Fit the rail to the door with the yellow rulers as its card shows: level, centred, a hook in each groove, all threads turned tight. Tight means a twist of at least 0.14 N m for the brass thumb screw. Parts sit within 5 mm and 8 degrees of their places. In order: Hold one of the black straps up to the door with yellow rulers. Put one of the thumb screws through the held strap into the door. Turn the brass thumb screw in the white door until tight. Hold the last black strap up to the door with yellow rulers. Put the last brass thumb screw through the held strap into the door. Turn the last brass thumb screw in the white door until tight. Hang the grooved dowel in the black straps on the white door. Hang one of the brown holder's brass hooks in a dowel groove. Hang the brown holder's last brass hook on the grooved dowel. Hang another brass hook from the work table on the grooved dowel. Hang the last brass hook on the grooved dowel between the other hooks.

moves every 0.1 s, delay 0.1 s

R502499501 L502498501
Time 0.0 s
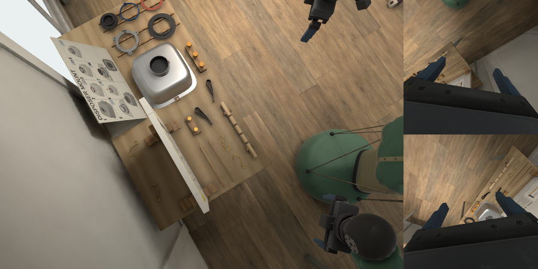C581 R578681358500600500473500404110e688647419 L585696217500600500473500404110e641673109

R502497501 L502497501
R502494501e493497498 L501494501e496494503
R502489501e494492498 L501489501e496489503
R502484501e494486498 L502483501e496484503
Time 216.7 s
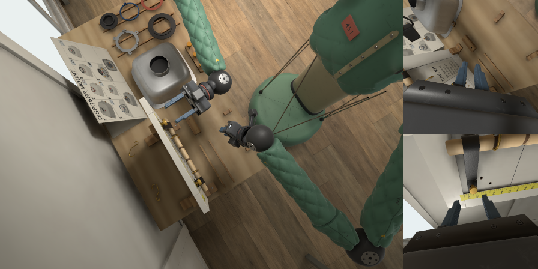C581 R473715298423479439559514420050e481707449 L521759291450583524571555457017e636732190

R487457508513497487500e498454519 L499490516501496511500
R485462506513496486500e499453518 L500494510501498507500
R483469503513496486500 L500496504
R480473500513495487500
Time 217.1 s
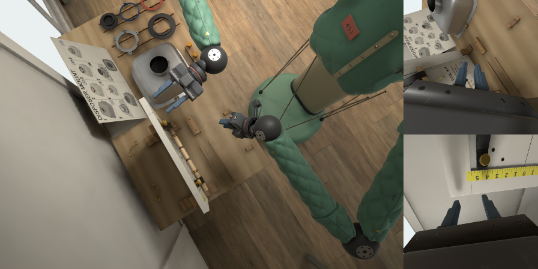C581 R467698301425506434566517427050e480687458 L520756298438575523565565461017e636739193

R478481497513494487500
R477486494512493487500
R475493491511493487500e498470495 L502499500
R472499488511492487500 Le500499501
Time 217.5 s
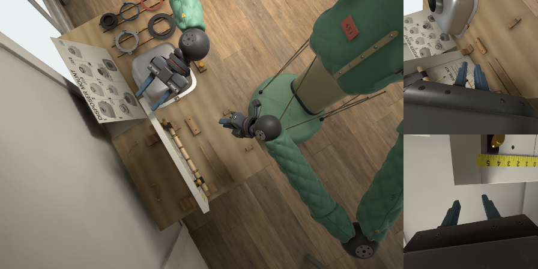C581 R457691299435532431575516436050e481672462 L520755298438575523565565461017e636739194

R470506485511491487500 L502499500500499501500
R469512483510490487500e494481479 L502501500
R468513482509490487500
R470520483509490488500
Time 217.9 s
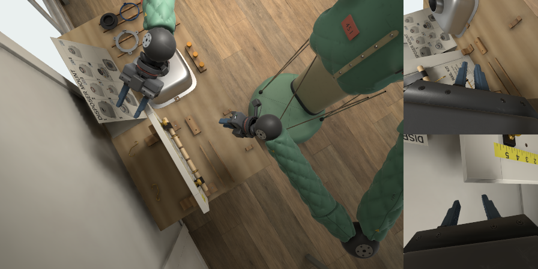C581 R441695292455555430587508451050e479659456 L520755298437575522565566462017e637740194

R474524484509491489500
R476526485509493490500
R479531487509494491500
R482535488508494492500e490509463
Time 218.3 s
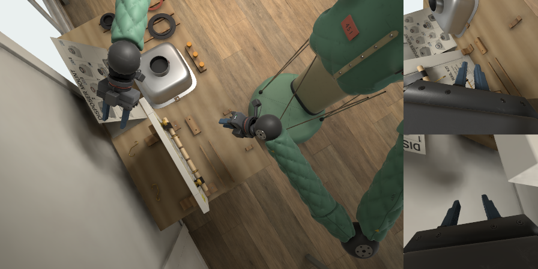C581 R429707285472570434592500461050e476659445 L520755298437575522565566462017e637740194

R484539490508496493500
R488541492509497494500
R491547494509498495500
R493549495508499496500e494520468
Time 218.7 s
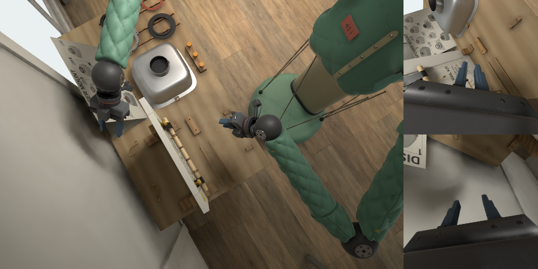C581 R423723282482579441594496466050e474662436 L520756298437575522565566462017e637740194

R495553497508499497500e495519468
R497553497508500498500
R498555498509500498500
R498553497509500498500e497526464
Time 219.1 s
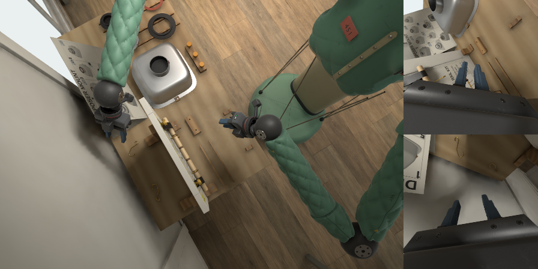C581 R421746280486586450594496466050e472669426 L520756298437575522565566462017e636740194

R498555498509500498500e498525462
R497555498508500498500e500528464
R498555498508500498500e501530462
R498553498508500498500e503530462
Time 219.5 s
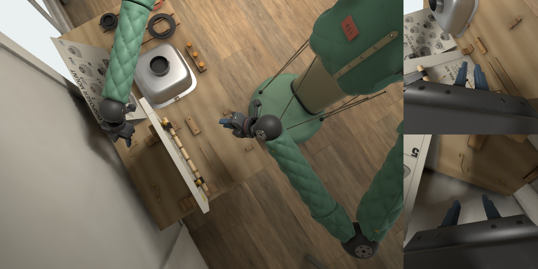C581 R419773279490592463594496466050e471681411 L520756298437575522565566462017e637740194

R497551498508500498500e504533459
R498551498507500498500e506534460
R499545498505500499500e507533465
R499536498e507529472
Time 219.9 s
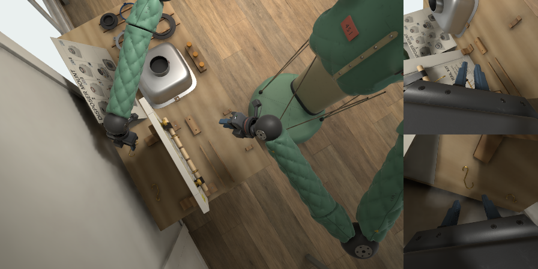C581 R418795278493596472594497466050e473691399 L520755297437575522565566462017e637739194

R500526499501501500500
R501514499
R501505500
hold
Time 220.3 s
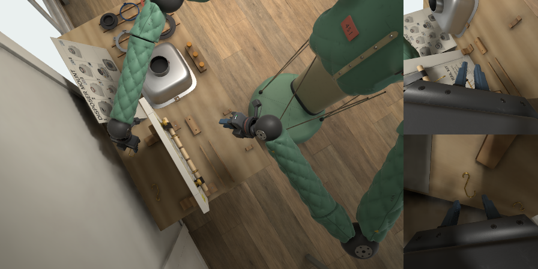C581 R418803277494596473594497466050e474697396 L520755297437575522565566462017e637739194

R500498500
hold
hold
hold
hold
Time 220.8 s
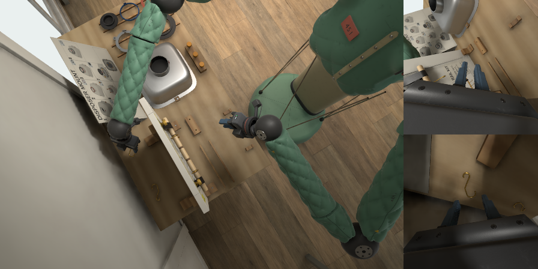C581 R417803277493596473594497466050e474697395 L520755297437575522565566462017e637739194

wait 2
R501501500500500500492
R501505499
R501511498
R501515496500499501500
R501516496
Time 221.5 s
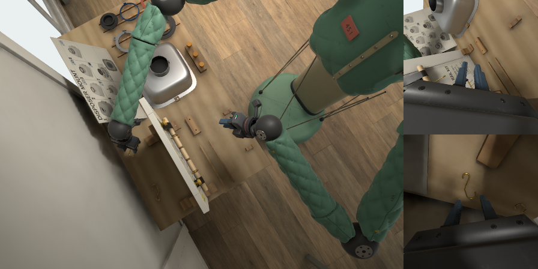C581 R417806276494596473594497466042e475699394 L520755297437575522565566462017e637739194

R500514497
R500511498
R501509498
R500504499
